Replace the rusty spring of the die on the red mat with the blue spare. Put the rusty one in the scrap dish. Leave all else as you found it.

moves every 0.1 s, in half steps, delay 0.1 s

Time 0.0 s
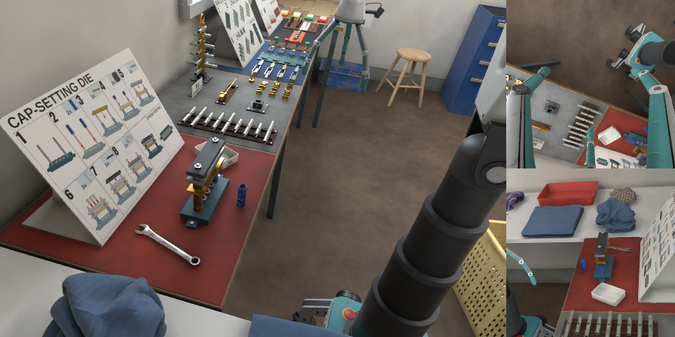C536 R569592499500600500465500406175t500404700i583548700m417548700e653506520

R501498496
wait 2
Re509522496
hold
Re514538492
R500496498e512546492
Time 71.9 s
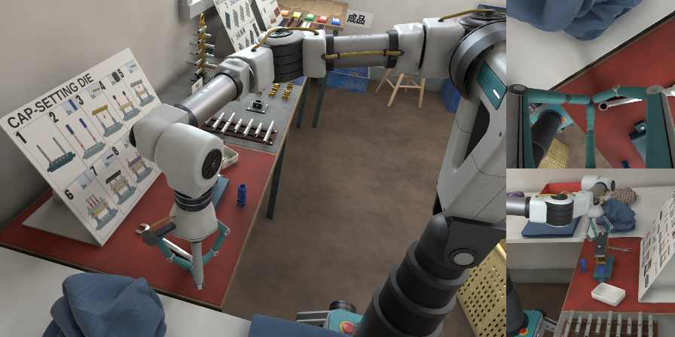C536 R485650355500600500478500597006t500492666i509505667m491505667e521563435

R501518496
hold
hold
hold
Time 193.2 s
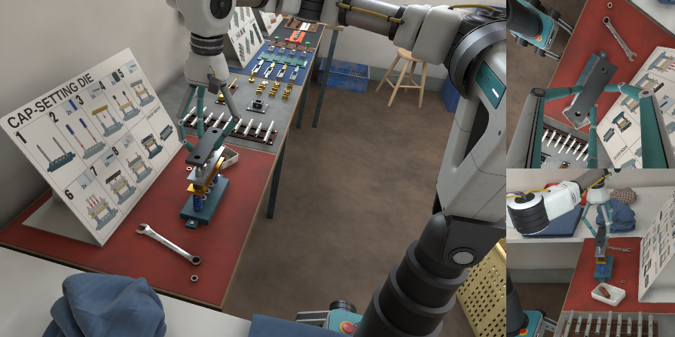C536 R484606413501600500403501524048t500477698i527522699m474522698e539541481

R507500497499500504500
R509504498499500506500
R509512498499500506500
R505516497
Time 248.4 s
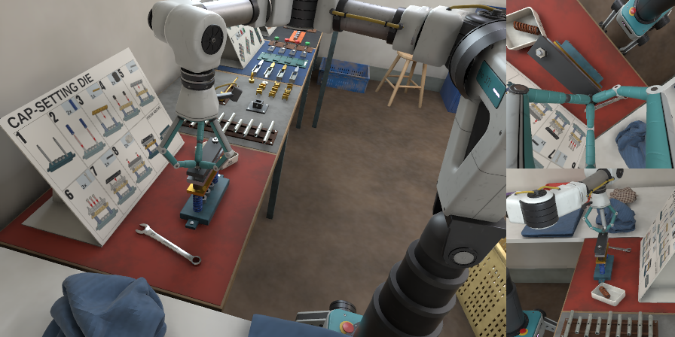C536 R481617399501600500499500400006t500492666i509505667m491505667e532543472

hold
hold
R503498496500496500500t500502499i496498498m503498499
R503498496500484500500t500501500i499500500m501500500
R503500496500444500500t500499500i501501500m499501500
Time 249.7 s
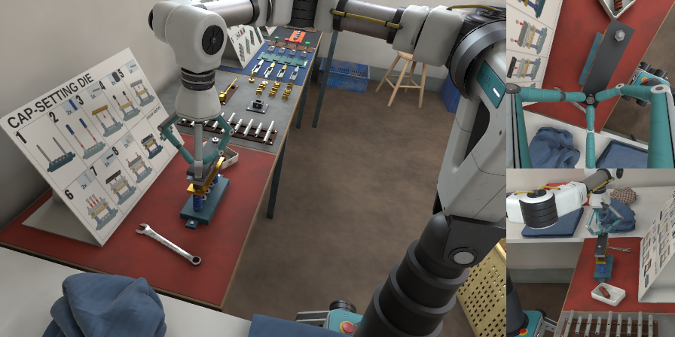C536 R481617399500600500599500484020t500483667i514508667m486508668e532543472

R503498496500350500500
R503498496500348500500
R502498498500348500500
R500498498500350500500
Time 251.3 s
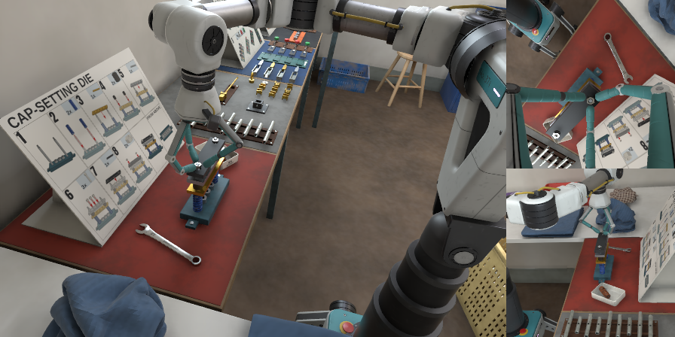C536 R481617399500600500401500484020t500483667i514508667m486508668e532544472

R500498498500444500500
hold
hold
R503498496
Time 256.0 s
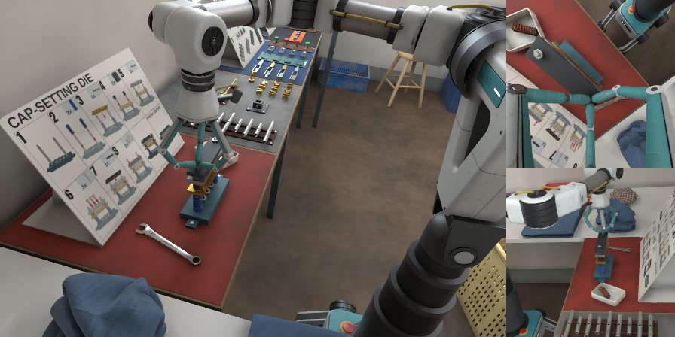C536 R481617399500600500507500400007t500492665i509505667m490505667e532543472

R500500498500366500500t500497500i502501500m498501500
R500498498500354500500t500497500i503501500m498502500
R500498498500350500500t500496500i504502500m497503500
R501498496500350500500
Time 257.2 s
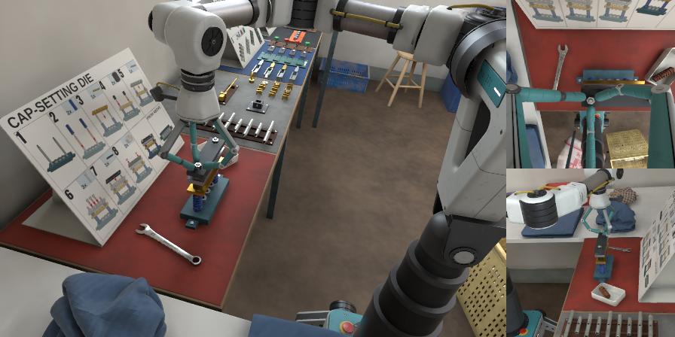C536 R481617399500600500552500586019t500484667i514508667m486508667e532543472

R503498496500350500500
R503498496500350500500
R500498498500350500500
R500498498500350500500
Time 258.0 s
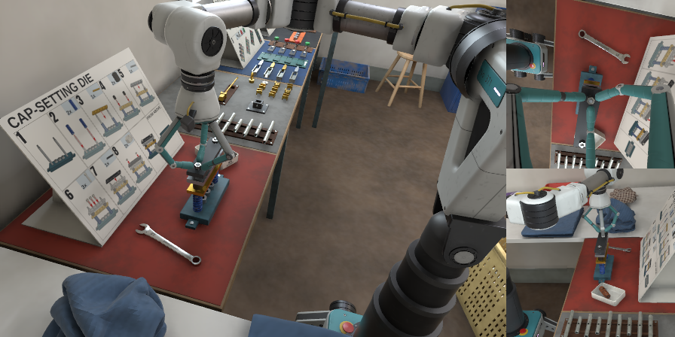C536 R481617399500600500407500537019t500484667i514508667m486508667e532544472

R500498498500348500500
R501498496500358500500
R501498496500398500500
R501498496500444500500
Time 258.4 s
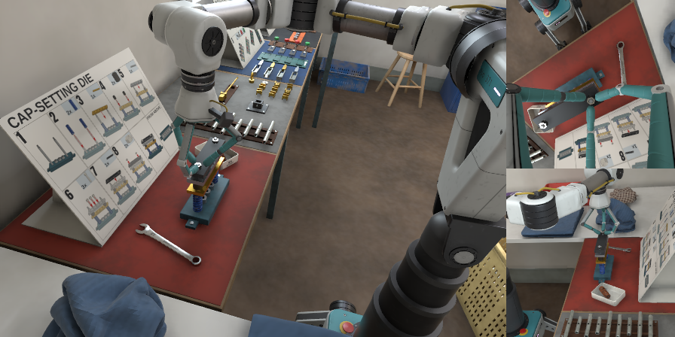C536 R481617399500600500411500455019t500484667i514508667m486508667e532544472

hold
hold
hold
R502498498
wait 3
R502498498
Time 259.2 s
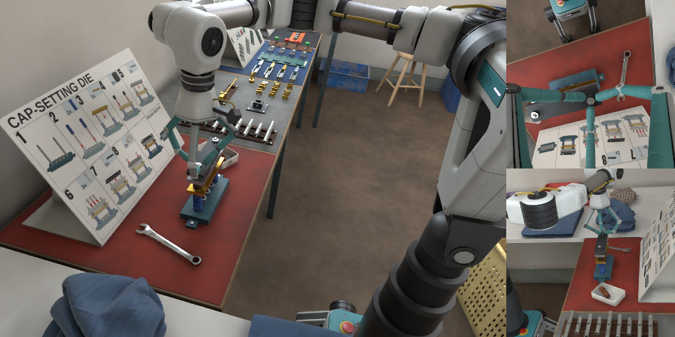C536 R481617399500600500413500451019t500484667i514508667m486508667e532544472

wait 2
Rt500505500i496498500m504497500
hold
Rt500505500m504498500
Rt500505500i496498500m504498500
Rt500505500m500501500
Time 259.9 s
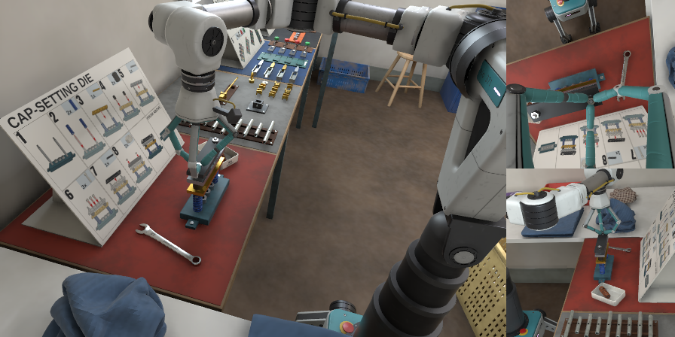C536 R481617399500600500413500451010t500490668i510506667m490506668e532544472

Rt500501499i499500499m501499499
Rt500502497i496498497m505497497
Ri496497497
R500500498500526500500t500503498e501496504
R502500498500572500500
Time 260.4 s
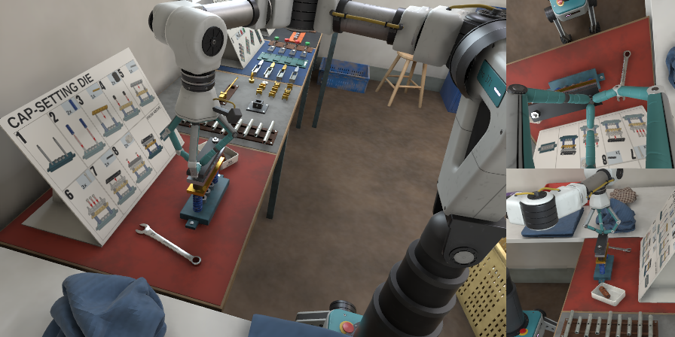C536 R481617399500600500413500452007t500492665i510505667m490505667e532544472

R502500498500616500500t500502500i495498498
R502500498500640500500t500503499i494497497m506497497
R502500498500650500500
R502500498500652500500t500504498i493496496m507496496
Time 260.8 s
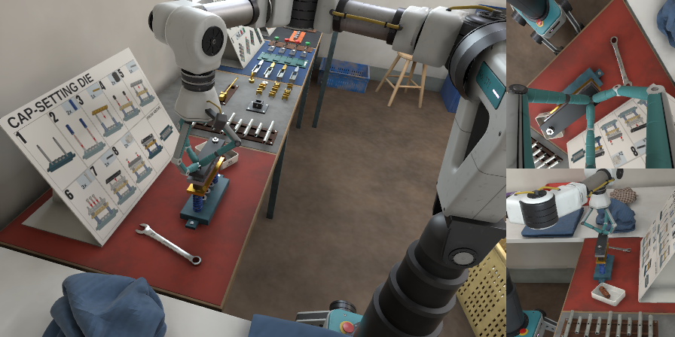C536 R481617399500600500403500523007t500492665i510505667m490505667e532544472

R502500498500652500500m508496496
R502500498500652500500
R502500498500652500500
R502500498500652500500e502498502
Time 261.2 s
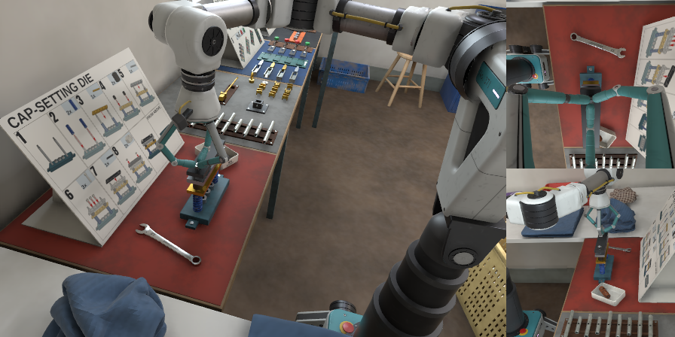C536 R481617399500600500455500589007t500492665i510505667m491505667e532544472

R502500498500652500500
R502500498500652500500
R502500498500652500500
R502500498500652500500
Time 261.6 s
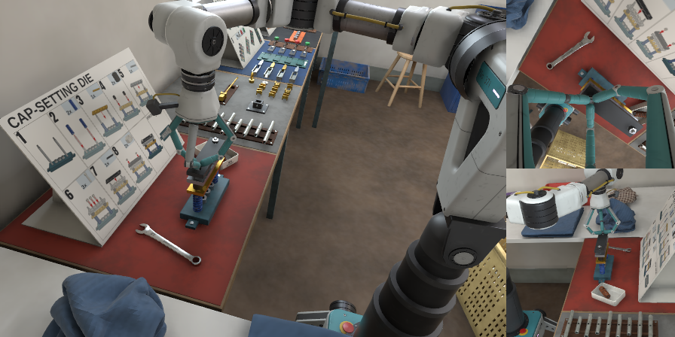C536 R481617399500600500540500592007t500492665i510505667m491505667e532544472

R502500498500652500500
R502500498500652500500
R502500498500652500500
R502500498500652500500
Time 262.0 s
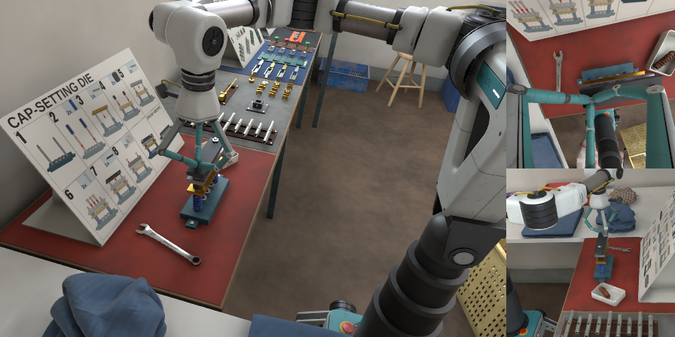C536 R481617399500600500592500539007t500492665i510505667m491505667e532544472

R502500498500652498500e500496500
R502500498500652498500
R502500498500650498500
R502500498502650500500
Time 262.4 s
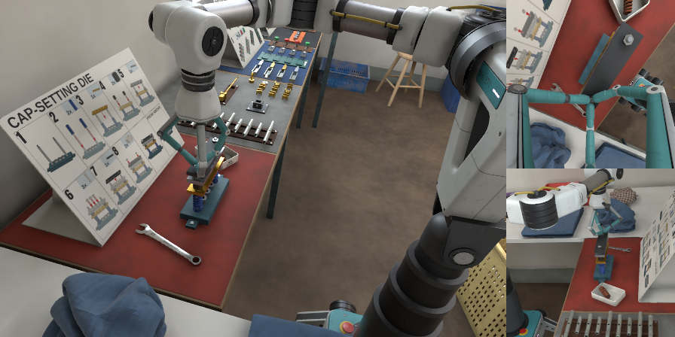C536 R481617399500600500589500454007t500492665i509505667m490505667e532543472

R502500498502652500500
R504500499500652500500
R502500498500626500500
R502500498500580500500
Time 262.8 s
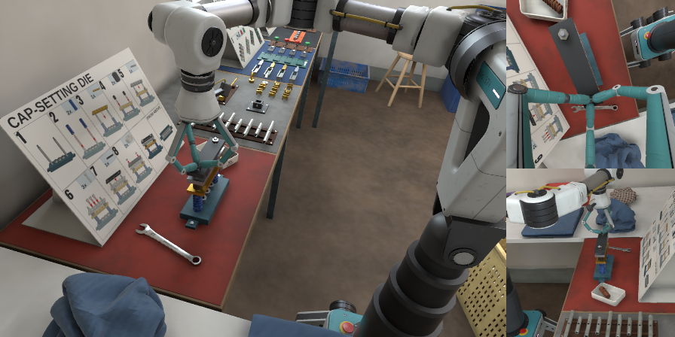C536 R481617399500600500523500403007t500492665i509505667m490505667e532543472

hold
hold
hold
hold
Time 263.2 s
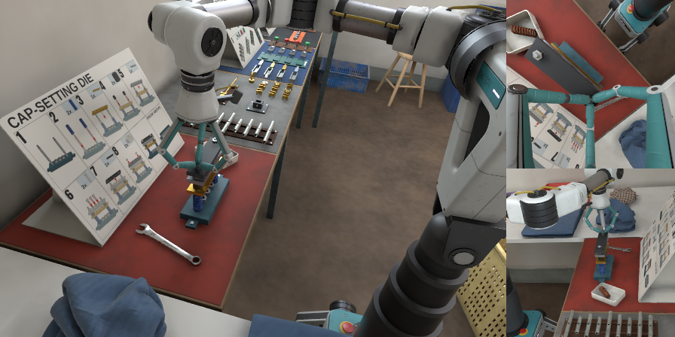C536 R481617399500600500498500400007t500492665i509505667m490505667e532543472

R502500498500494500500i495496497m506498497
R502500498500484500500t500501499i498499499m502499499
R502500498500444500500t500499500i501500500m499500500
R502500498500400500500t500498500i501501500m499501500
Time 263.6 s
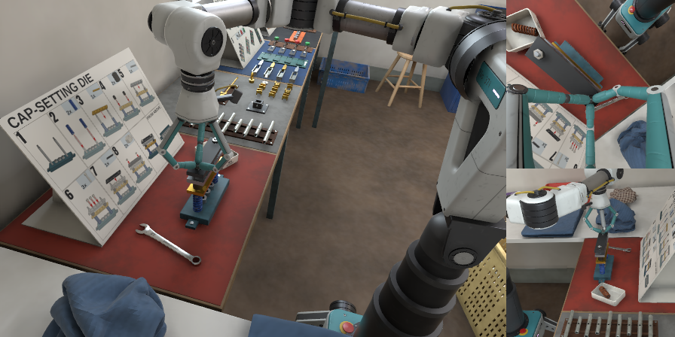C536 R481617399500600500507500400007t500492665i509506667m490505667e532543472

R502500498500366500500t500497500i502501500m498501500
R502500498500354500500t500497500i503501500m498502500
R503498496500350500500t500496500i504502500m497502500
R503498496500350500500i502501500m497502500
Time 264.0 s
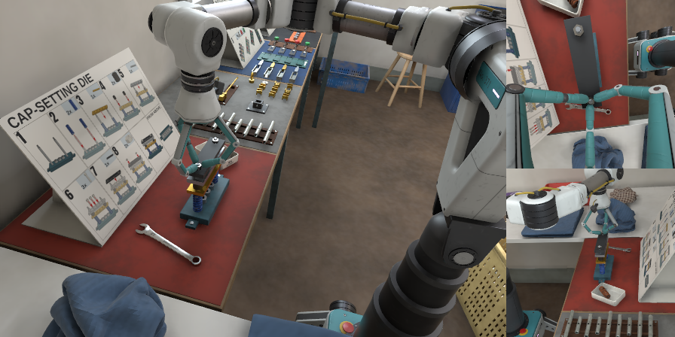C536 R481618399500600500576500435014t500488665i513507667m487507667e532544472

R503498496500348500500m499501500
R501498496500350500500t500498501e502496502
R500498498500350502500t500498502i500500501
R500496498500350502500t500498502
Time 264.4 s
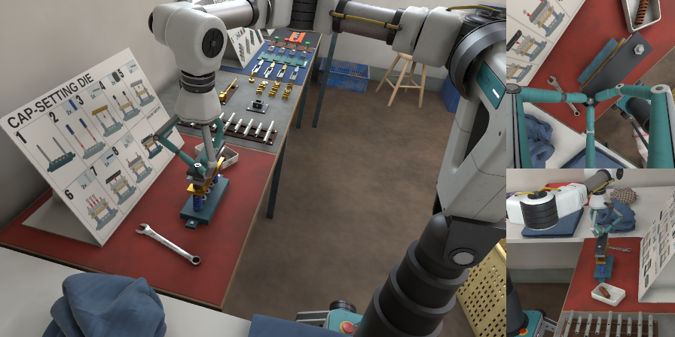C536 R481618399500600500599500516018t500485666i514508667m486508667e532544472

R502498498500348500500
R502498498500348500500
R501498496500350500500
R500498498500350500500
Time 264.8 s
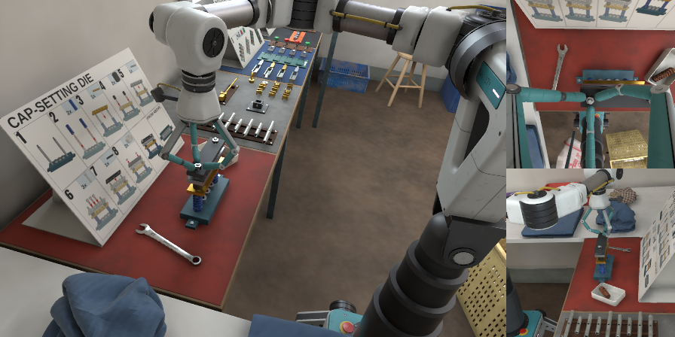C536 R481618399500600500552500586019t500484667i514508668m486508667e532544472

R502498498500350500500
R502498498500350500500i500501500
R502498498500350500500
R500498498500348500500
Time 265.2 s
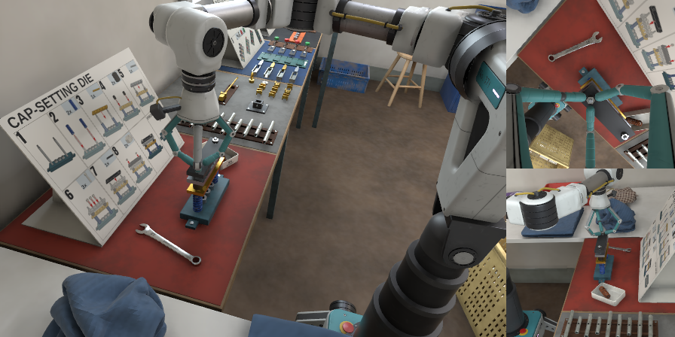C536 R481618399500600500468500595019t500484667i514508668m486508667e532544472

R500498498500348500500
R501498496500348500500e500496500
R503498496500350500500
R503498496500350500500
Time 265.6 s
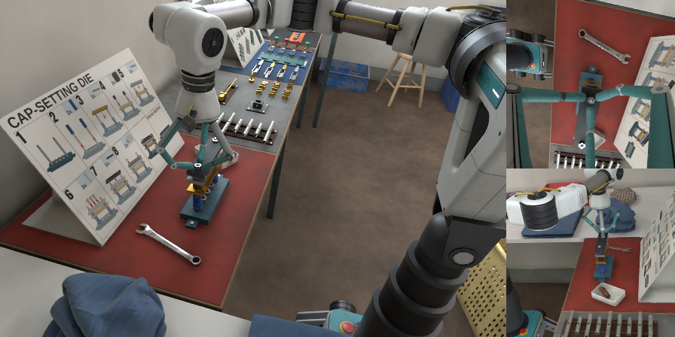C536 R481618399500600500407500537019t500484667i514509668m486508667e532544472

R502498498500350500500
R500498498500358500500
R500498498500398500500
R500498498500444500500
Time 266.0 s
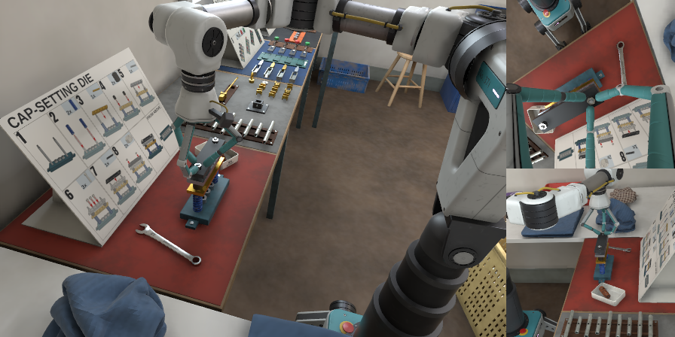C536 R481618399500600500410500456019t500484667i514509668m486508667e532544472

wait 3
R503498496
hold
Rt500502501i498498500m502499501
Rt500505501i496497500m504498501
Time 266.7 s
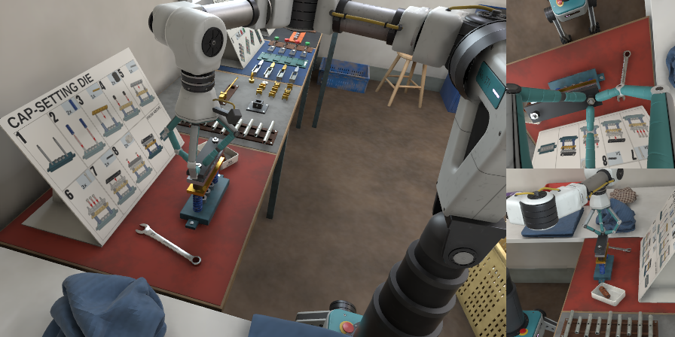C536 R481618399500600500413500451018t500485667i513508668m486507667e532544472

Rt500505500i496497500m504498500
Rt500506500i496497500m505498500
Rt500506500i499500500m501500500
Rt500502498i497499498m503499498
Rt500504496i494497496m506497496
Rt500505495i492495495m508495495
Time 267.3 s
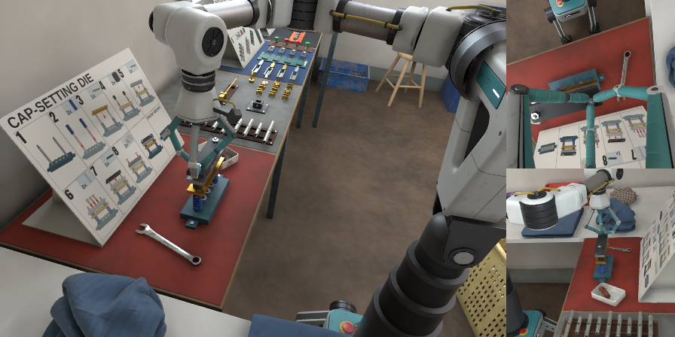C536 R481618399500600500413500452009t500490668i510506668m490506668e532544472

R500498498502508500500t500504498i494496497m506496497
R502498498502548500500t500502499i495497497m505497497
R502500498500594500500i495497497m506497497
R502500498500630500500t500503498i494496496m507497496
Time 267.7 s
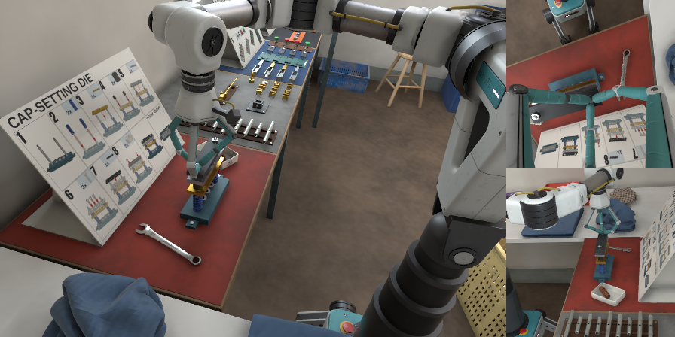C536 R481617399500600500407500464007t500492666i509505667m490505667e532544472

R502500498500646500500
R502500498500650500500e502498502
R502500498500652500500
R502500498500652500500
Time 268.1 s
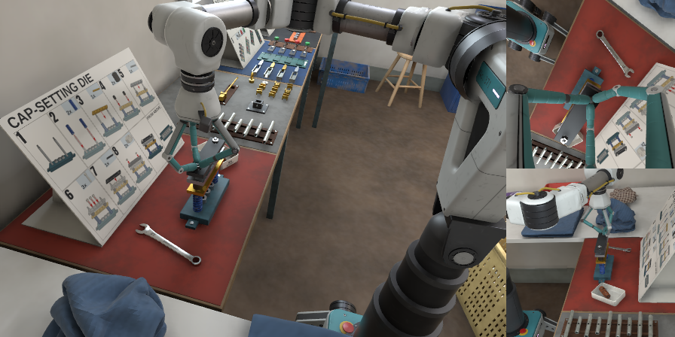C536 R481618399500600500410500543007t500492665i509505667m490505667e532544472

R502500498500652500500
R502500498500652500500
R502500498500652500500
R502500498500652500500
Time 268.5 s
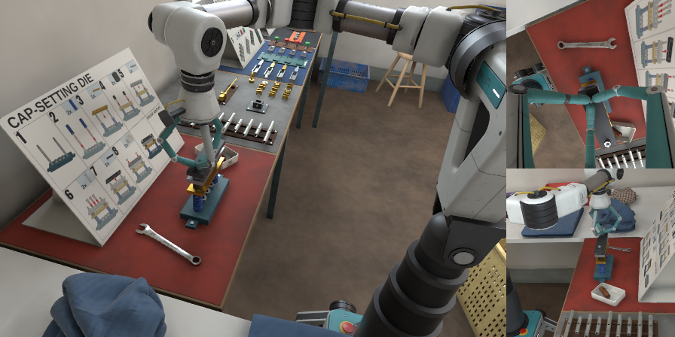C536 R481618399500600500476500597007t500492665i509505667m490505667e532544472

R504500499502652500500
R504500499502652500500
R502500498502652500500e502496502
R502500498500652500500
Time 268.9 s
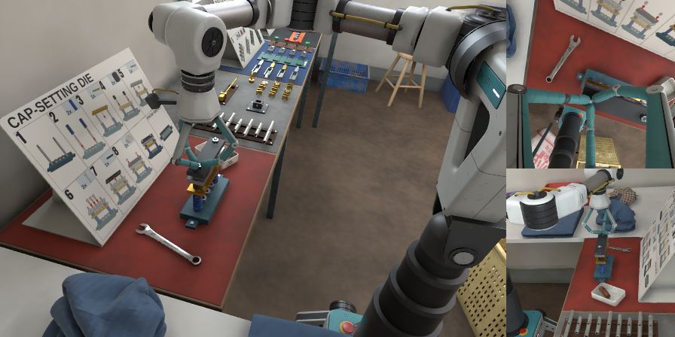C536 R481618399500600500567500574007t500492665i509505667m491505667e532544472

R502500498500652500500
R502500498500652500500
R502500498500652500500
R502500498500652500500
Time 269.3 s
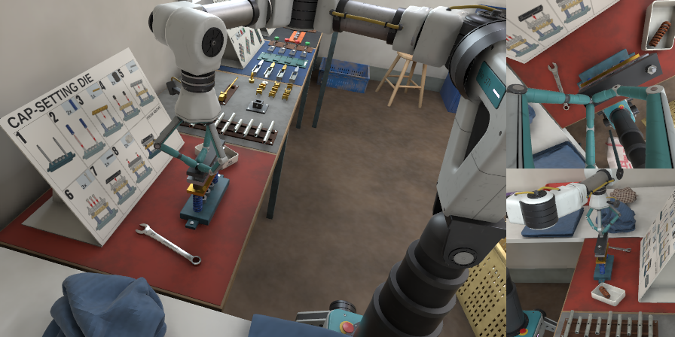C536 R481618399500600500600500507007t500492665i509505667m490505667e532544472

R502500498500652500500
R502500498500652500500
R502500498500652500500
R502500498500652500500e500496500
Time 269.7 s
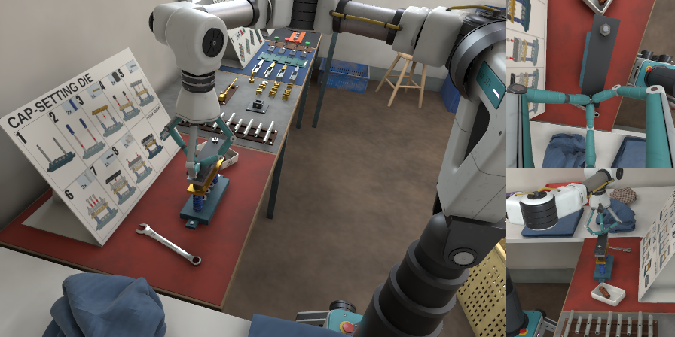C536 R481618399500600500569500428007t500492665i509505667m490505667e532544472

R502500498500644498500
R502500498500602498500
R502500498500556500500
hold
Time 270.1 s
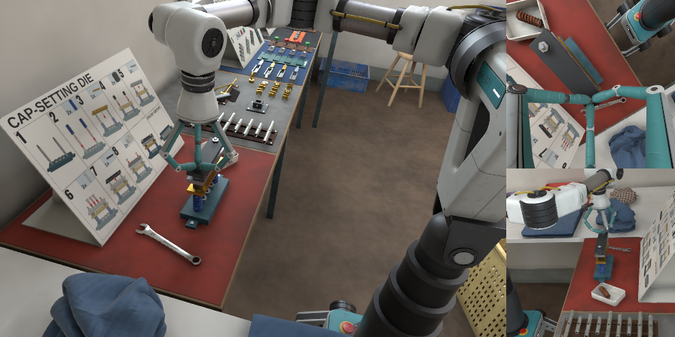C536 R481618399500600500503500400007t500492665i509505667m490505667e532543472

hold
hold
hold
R502498498500494500500t500502499i497498498m503498498
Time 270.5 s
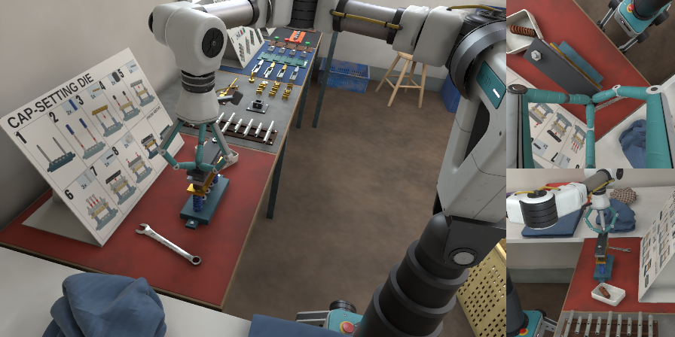C536 R481618399500600500498500400007t500492665i509505667m490505667e532543472

R502498498500484500500t500499500i499500500m501500500
R502498498500446500500i501500500m499500500
R502498498500404500500t500498500i502501500m499501500
R502500498500372500500t500497500i503501500m498502500
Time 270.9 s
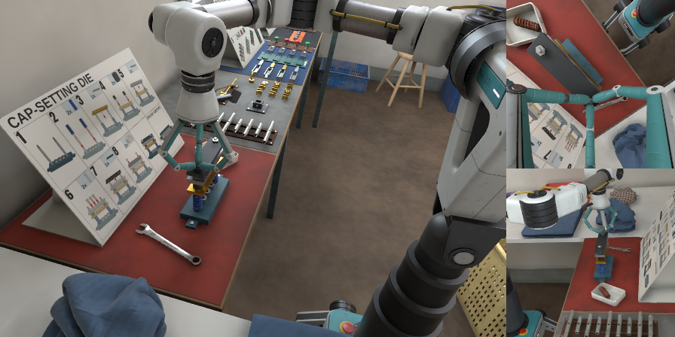C536 R481618399500600500522500403009t500491665i510506667m489505667e532544472

R502500498500360500500t500497500i503502500m498502500
R502498498500358500500t500497500i503502500m497502500
R500498498500356502500i502501500
R501498496500356502500t500498500m499500500
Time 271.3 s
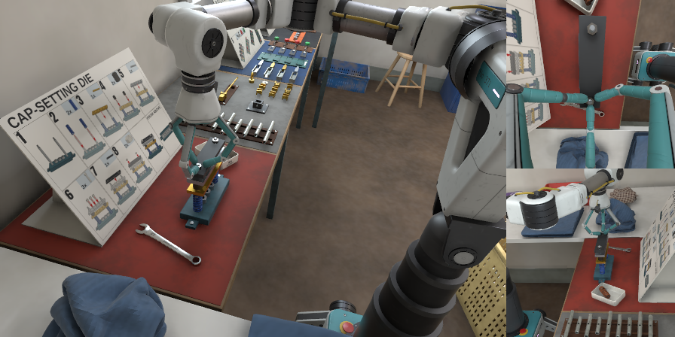C536 R481618399500600500586500449017t500487665i513508667m486508667e532544472

R501498496500356502500t500498501
R503498496500356500500t500498502m500500501
R502498498500356500500t500498502
R502498498500356500500m500501500
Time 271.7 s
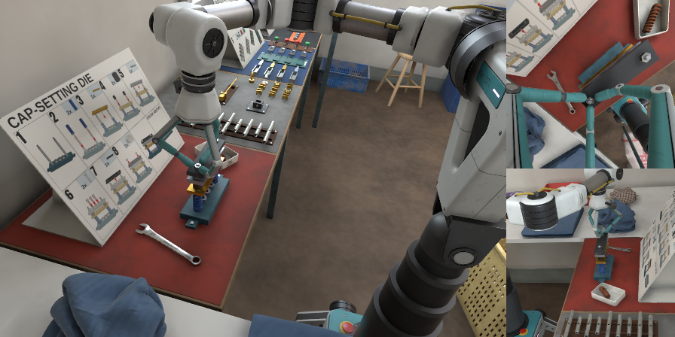C536 R481618399500600500596500529019t500485667i514508667m485507668e532544472

R500498498500356502500e500494500
R500496498500356502500
R500496498500356502500
R502498498500354500500
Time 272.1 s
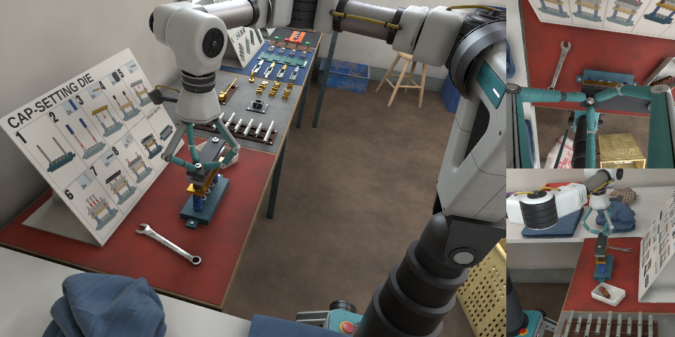C536 R481618399500600500543500590019t500484667i514508667m486508667e533543472

R500498498500354500500
R501498496500356500500
R501498496500356500500
R503498496500356500500
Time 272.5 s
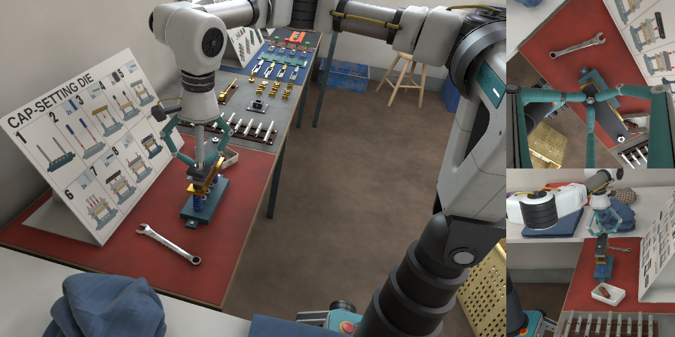C536 R481618399500600500453500588019t500484667i514508667m486508667e532544472

R502498498500364500500
R502498498500402500500
R502498498500446500500
hold
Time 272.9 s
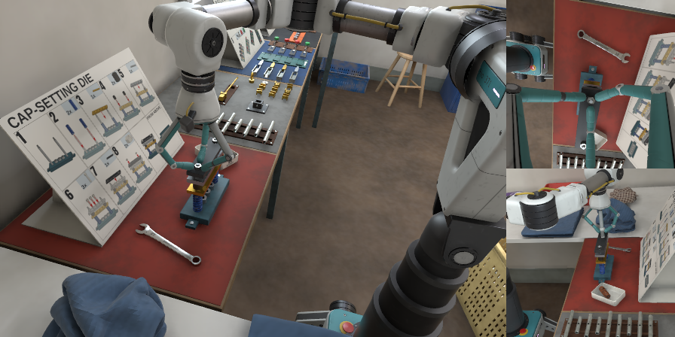C536 R481618399500600500415501553019t500484667i514508667m486508667e532544472

hold
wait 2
Rt500505500i496498500m504498500
hold
Rt500505500m504498500
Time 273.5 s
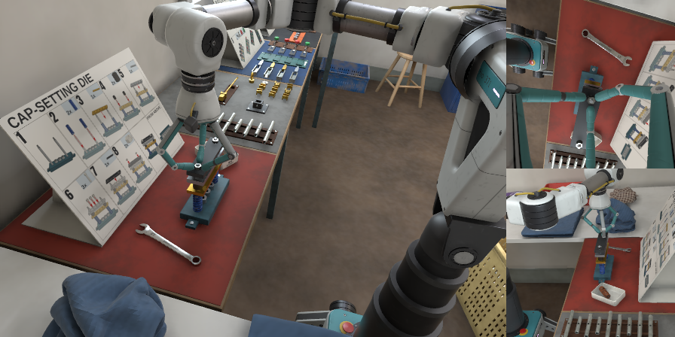C536 R481618399501600500414501551014t500487667i512507667m488507667e532544472

Rt500505500i500500501m504498500
Rt500500501m504498500
Rt500499500m500499500
Rt500502498i496498498m502498498
Rt500506496i494497496m504498497
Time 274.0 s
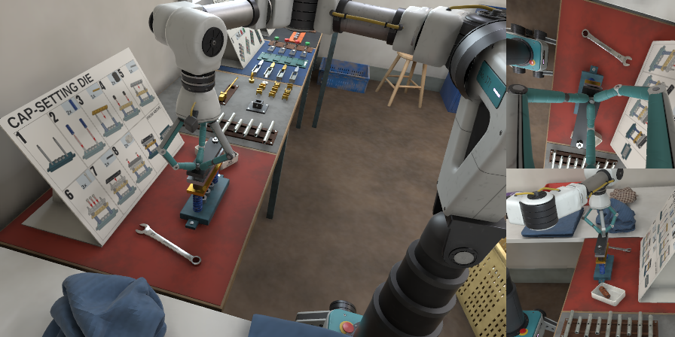C536 R481618399500600500414501551009t500490667i510506667m491505667e532544472

R500500498500526500500t500505498i495497497
R502500498502572500500
R502500498502616500500i495497498m504497498
R500500498502640500500t500503499i494497497m505497497e502498502
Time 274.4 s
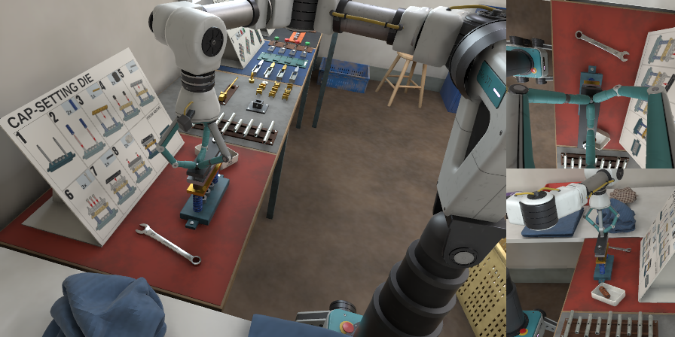C536 R481618399500600500434500575007t500492666i510506667m491505667e532544472

R500500498500650500500t500504498i493496496m506497497
R502500498500652500500
R502500498500654500500m507496496
R502500498500652500500
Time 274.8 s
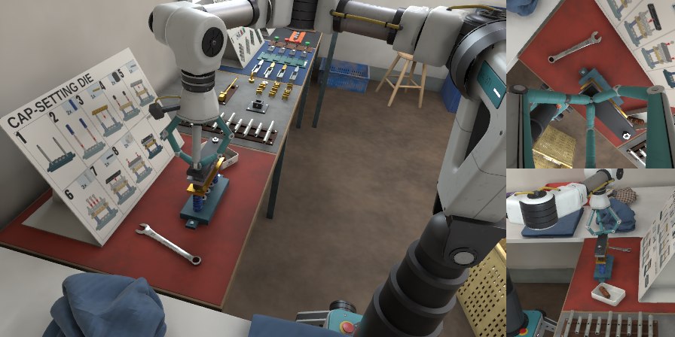C536 R481618399500600500514500599006t500492666i510506667m491505667e532544472

R502500500502652500500
R502500500502652500500
R502500498502652500500e500498500
R502500500500652500500
